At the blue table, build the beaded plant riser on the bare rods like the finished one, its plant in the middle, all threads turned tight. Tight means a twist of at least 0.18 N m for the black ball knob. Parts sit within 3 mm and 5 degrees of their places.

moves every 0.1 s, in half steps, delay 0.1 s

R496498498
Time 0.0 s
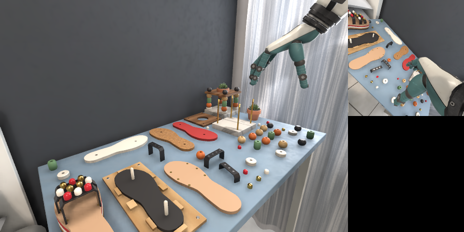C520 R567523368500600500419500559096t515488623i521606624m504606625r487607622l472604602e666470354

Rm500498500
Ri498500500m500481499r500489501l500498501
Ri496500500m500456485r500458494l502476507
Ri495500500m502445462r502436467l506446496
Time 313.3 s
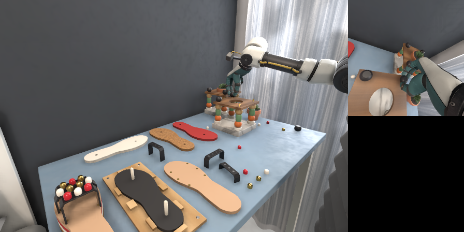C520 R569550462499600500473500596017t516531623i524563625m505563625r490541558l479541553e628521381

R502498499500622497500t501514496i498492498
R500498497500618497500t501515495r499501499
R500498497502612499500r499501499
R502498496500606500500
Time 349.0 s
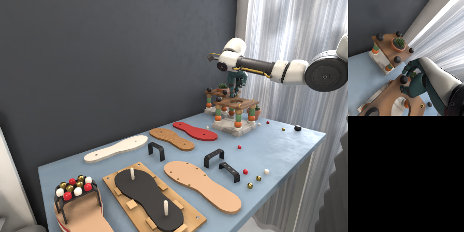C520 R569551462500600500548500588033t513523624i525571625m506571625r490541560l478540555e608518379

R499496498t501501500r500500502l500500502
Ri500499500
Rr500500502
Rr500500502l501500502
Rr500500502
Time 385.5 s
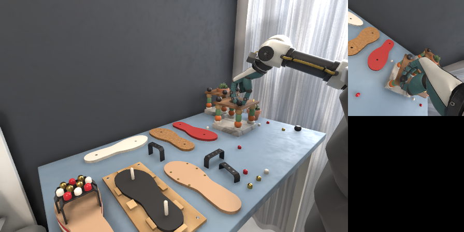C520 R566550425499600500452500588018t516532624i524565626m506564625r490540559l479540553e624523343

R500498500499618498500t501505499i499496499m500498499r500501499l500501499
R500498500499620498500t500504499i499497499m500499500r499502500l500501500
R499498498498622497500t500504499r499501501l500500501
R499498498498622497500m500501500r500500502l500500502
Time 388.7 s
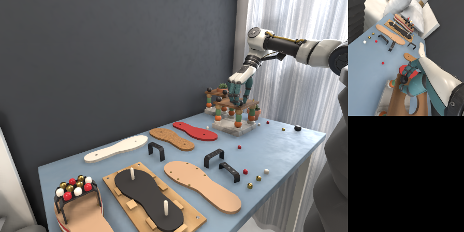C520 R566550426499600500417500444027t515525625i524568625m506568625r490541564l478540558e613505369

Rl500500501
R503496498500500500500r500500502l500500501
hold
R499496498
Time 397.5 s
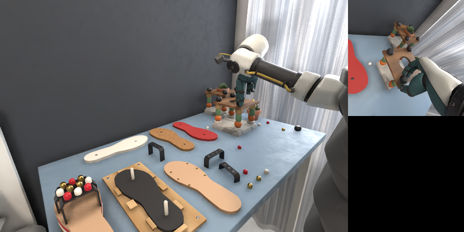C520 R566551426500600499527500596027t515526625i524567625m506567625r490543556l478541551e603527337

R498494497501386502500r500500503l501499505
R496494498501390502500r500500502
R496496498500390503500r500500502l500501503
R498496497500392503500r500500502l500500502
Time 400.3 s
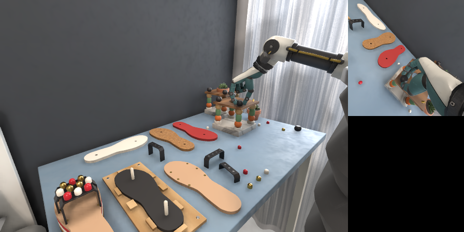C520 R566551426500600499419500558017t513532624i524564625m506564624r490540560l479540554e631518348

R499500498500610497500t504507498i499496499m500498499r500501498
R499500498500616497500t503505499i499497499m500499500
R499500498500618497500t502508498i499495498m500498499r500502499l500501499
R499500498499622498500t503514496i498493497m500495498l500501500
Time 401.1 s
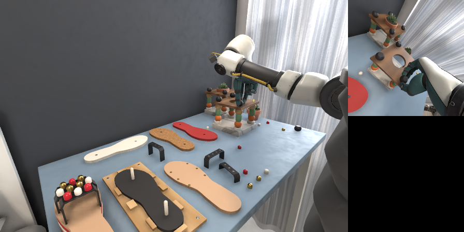C520 R565551426498600500571501571018t515530624i523563625m506563624r490543556l478542551e589523341

Ri499490497l500500499
R502498499499506498500t504521493m500493498
Rt504520494i499491498m500494498
R502498499t504518494i498492498
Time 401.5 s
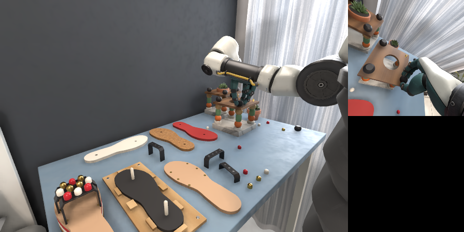C520 R565551426499600501590500543017t515530624i524563625m506563624r490543556l478542551e582518346

Rt502511497i499496499m500497499
R502498499499496498500t500501500i500499500m500499500
R502498499499474498500t500498500i500502500m500502500
R500500497500430500500t500497500i500504500m500504500
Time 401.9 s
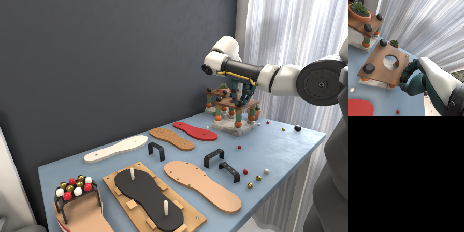C520 R565551426500600500589500545020t515528624i524563625m506563624r490543556l478542551e582518346

R500500497500394500500m500503500
R502498496500382500500i500501500
R502494496502378499500
R500494497502378499500
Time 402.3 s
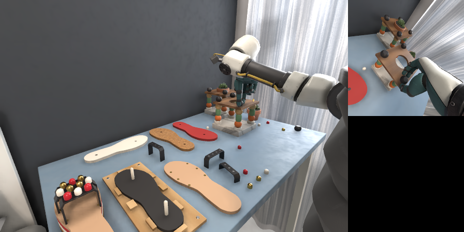C520 R565551426499600500539501592025t515526624i524566625m506566624r490543556l478542551e595525338

R500496497502380499500
R499496498500384500500i500501500r500498503l501498502
R498496497500388500500m500501500l501497503
R498496497500388500500r500498503
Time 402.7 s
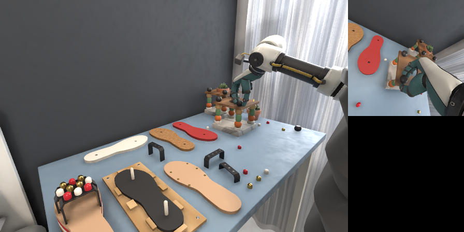C520 R565551426500600500459500591025t515526624i524566625m506566624r490542558l478540552e618525340

R499498496500390500500i500501500r500498503l500500504
R500496497500392503500m500501501r500498503
R500494500500396503500r500500502l500500502
R500494500498398501500r500500502l500500502
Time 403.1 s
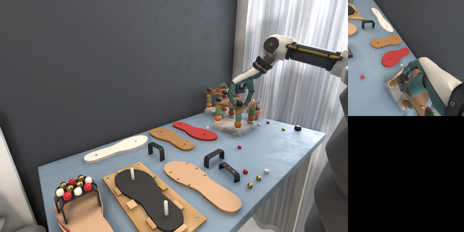C520 R565551425501600500411501545026t515526624i524567625m506567625r490539561l478539555e633515352

R497496500500396500500
R497496500501392502500r500500502l501500502
R498496497498392501500
R498494497498400501500r500500502l501500501
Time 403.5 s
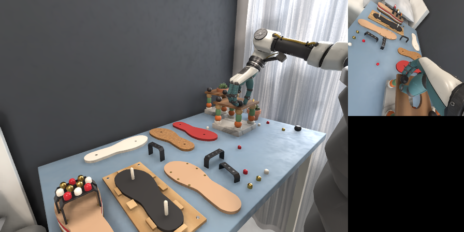C520 R566551426500600501406501465027t515526624i524568625m506568625r490540564l479539558e623509364

R496492495500438500500l500500501
R499494496500474500500l500500501
Rr500501501
hold
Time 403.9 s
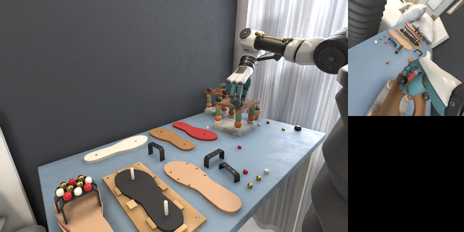C520 R565551426499600500426500433027t515526624i524568625m506568625r490539565l479539559e608504370

hold
hold
R499496498502504499500t500502500i500498500m500498500
R500496497502514499500t501511498i499495499m500494498r500500499
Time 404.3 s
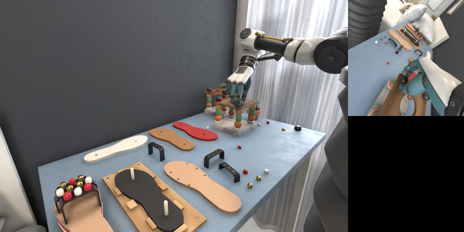C520 R565551426500600500426500433027t515526624i524568625m506568625r491540566l479539559e607503370

R502498499500548500500t500504500i500496500m500496500r499500500
R502498496500584500500t501514496i499494498m500494497r500500499l500500499
R502496496500602500500t504527490i498488496m500488495r500500497l500500497
R501496494500606500500t505532486i497484494m499485493l501500497
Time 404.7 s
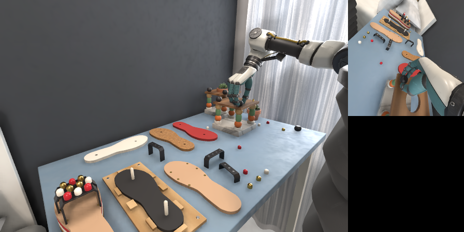C520 R565551426501600500409501460020t514530624i524565625m506565625r490540565l479539559e618507366

R499496496501604502500t505529488i498485495m499486494r500500497
R498496497501602502500i498484495m499485494r500500497l501501498
R498496497501604502500t505526489i498485495m500486494l500500498
R498498497500604500500t505523491i498487496m500488495r500500497l500500498
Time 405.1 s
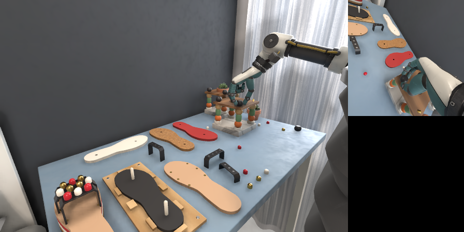C520 R566551426500600500405500531017t513532623i524564625m505564624r490540562l479539556e633513355

R499498498502608499500t505518494i498491497m501492497r500500497l500500498
R497498500502610499500t504515496i498492498m501493498l500501498
R499498498502610499500t503512496i498494498m500495498r500501498l500501498
R499498498499614498500t502510497m500495498
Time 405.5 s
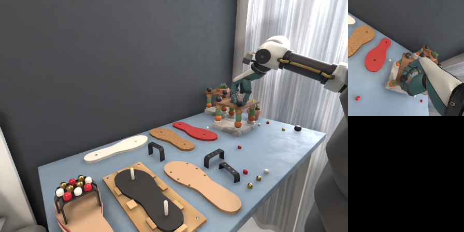C520 R565551426499600500460500592018t515531624i524564625m506563625r491540558l479540553e624523342

R499498498499618498500t502509497m500496498l500501499
R498498501500622497500t502511497i498493498m500495498r499501499l500501499
R499498498500622497500t503518494i498490497m500493497
R499496498499622496500t503522493i498490497m500492497r499501499
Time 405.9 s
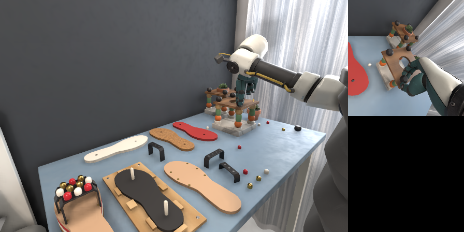C520 R565551426499600500541500591018t515530624i523564625m506563624r490541557l478541551e600527337

R499496498498618497500t503523492i499489497r500502499
R502496499499586498500
R502496499500542497500t504521493i498490497
Rt506520493i498492497
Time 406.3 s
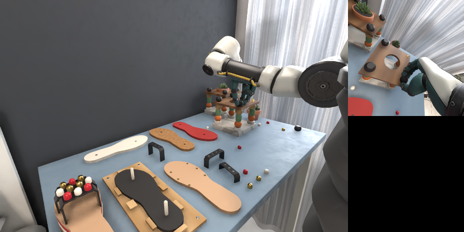C520 R565551426499600500589501546017t513530624i524563625m506563624r490543556l478542551e583519345

R502496496t506518495i498493498m500493498
R502496496500500500500t506516495i498494498m500494498
Rt505515495m500495498
Rt503510498i499496499m500497499
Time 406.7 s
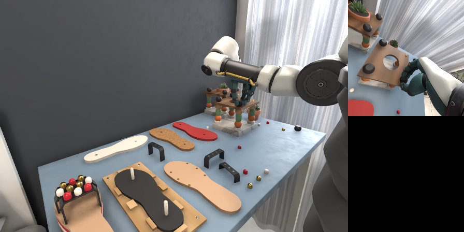C520 R565551426500600501591500542018t514530624i524563625m506563625r490543556l478542551e582518346

R502496499500496500500t500502500i500499500m500499500
R502496499500484500500t499499500i500501500m500501500
R500498497500454500500t500497500i500503500m500504500
R500498497500426500500t500496500i500505500m500505500
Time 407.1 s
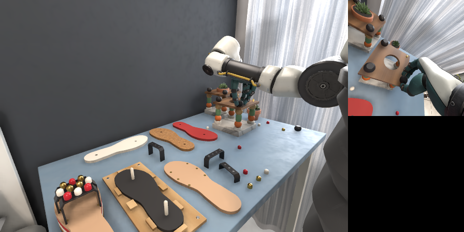C520 R565551426500600500587500550021t514528624i524564625m506563625r490543556l478542551e583519345

R500498497500414500500i500504500
R500498497500410500500
R500498497500412500500m500501500r500498504l500500502
R498496497502420499500t501499500i500501500m500501500r500499503l500499503
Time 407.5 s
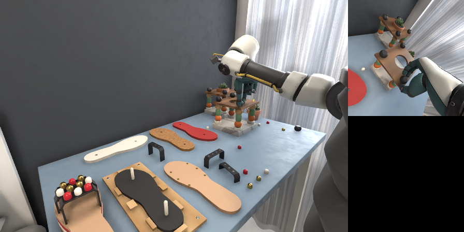C520 R566551426500600500543500590029t514524624i524568625m506568625r490543556l478542551e594525338

R498496497503452500500m500502500r500498507l501497504
Rr500500504l501498505
Rr500500504l500500503
Rr500500502l500500503
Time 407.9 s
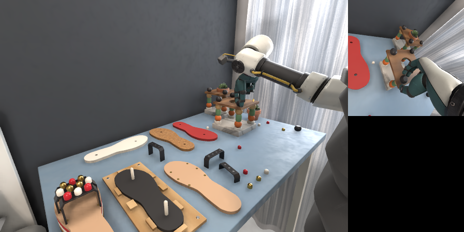C520 R565551426500600501515499599031t514524624i524569625m506570625r490541562l479539556e603527336

Rr500500502
hold
Rr500499501l501500501
Rr500499501
Rt501503500i500499500m500498500r500499501l500500501
Rt501505500i500496500m500496500
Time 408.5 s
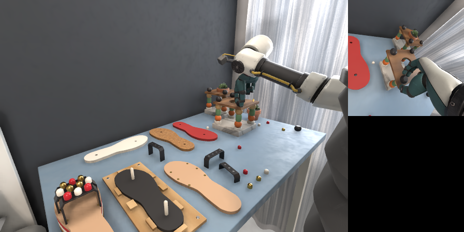C520 R565551426500600501516499599031t514524624i524569625m506570625r490540565l479539559e603527336

R499496498
Rt500505500i500496500m500496500
Rt500499500i500496500m500496500
Ri500496500m500496500
Rt500502499i500499500m499500500
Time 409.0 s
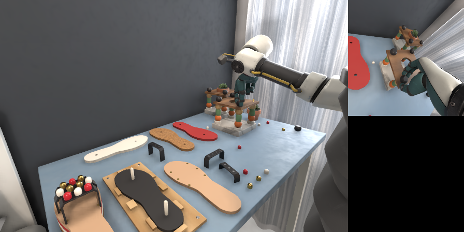C520 R565551426500600501516499599023t515526625i524564625m506564625r490540566l478539559e603527337

Rt501515496i499495498m500495498r500500499l501500499
Rt502526491i498489496m499490495r500500497l501500497
Rt503532488i498485495m500487494
Rt504529489i498486495r500500497l501500497
Rt503520494i498490497m500491497r500500497l501500497
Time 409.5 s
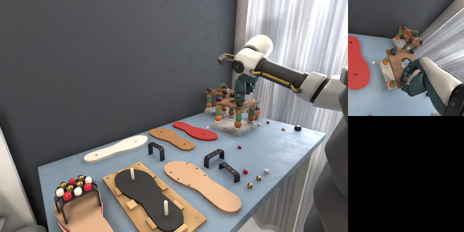C520 R565551426500600501516499599018t514530624i524564625m506563624r490540563l479539557e603527336

hold
Rr500500497l500500498
Rr500500497l500500498
hold
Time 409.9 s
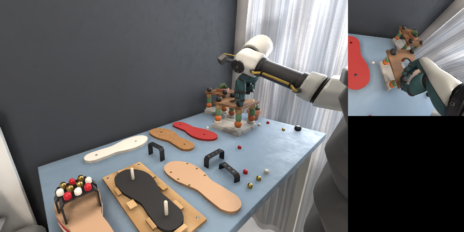C520 R565551426500600501516499599019t514530624i523564625m506563625r491540560l479539554e603527337

R499498498500508500500
R497498500500532500500t504521493r499501498l500501499
R497498500500556500500t504523492i499489496m499490496
R497496500500566500500t505526490i498487496m499489495
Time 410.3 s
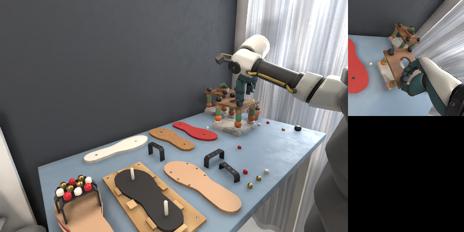C520 R565551426500600501530500595019t514530624i523563625m506563625r490540557l479540552e601527337

R496498501500568500500t506529488i498486495m499487494r500502499l500501499
R497498500500568500500
R498496501500570500500t507529488l500501499
R498496501499570498500r500501499
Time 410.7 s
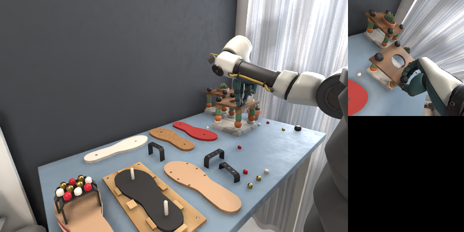C520 R565551426499600501570500571017t512531624i524563625m505563624r490542556l478541551e589524340

R500496500499562498500
R500496500500538500500
Rt510528489
hold
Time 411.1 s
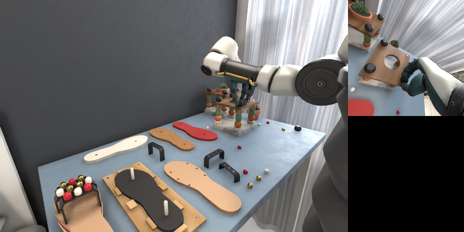C520 R565551426500600500590500543016t511531623i524562625m505564625r490543556l478541551e582518346

hold
R502498499500498500500t510525490i497489496m500487494
R502498499500490500500t504512497i499495499m500494498
R502498499500462500500t499500500i500501500m500501500
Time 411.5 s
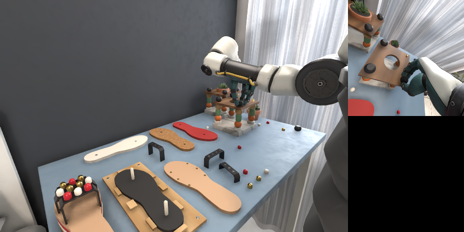C520 R565551426500600500590500544017t512531624i524562625m505563625r490543556l478541551e581518346

R500498497500432500500t499498500i501503500m500503500
R502498496500414500500t499497500i500505500m500505500
R502498496502410499500t501495500i500506500m500506500r500499502l500499502
R502496496503408500500t503495500m501503500r500498506l501498505
